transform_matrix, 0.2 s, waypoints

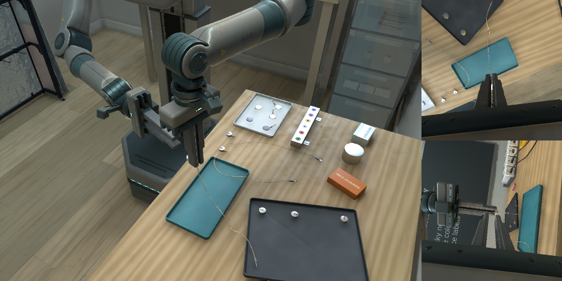R 608 448 146, 34 94 0, -1 0 -100, 16. L 637 526 143, 1 5 -100, 95 -30 -1, 5. Camera 1120 831 721, -65 -36 -67, -48 88 0
right matrix: 0.941 -0.007 0.338 0.608 -0.338 -0.002 0.941 0.448 -0.006 -1.000 -0.004 0.146; gripper: 0.016
left matrix: 0.301 0.954 0.009 0.637 0.952 -0.301 0.051 0.526 0.051 -0.007 -0.999 0.143; gripper: 0.005

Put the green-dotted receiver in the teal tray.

right matrix: 0.941 -0.004 0.338 0.595 -0.338 0.002 0.941 0.411 -0.004 -1.000 0.000 0.163
left matrix: -0.004 1.000 -0.001 0.636 0.998 0.004 0.056 0.548 0.056 0.000 -0.998 0.106; gripper: 0.000
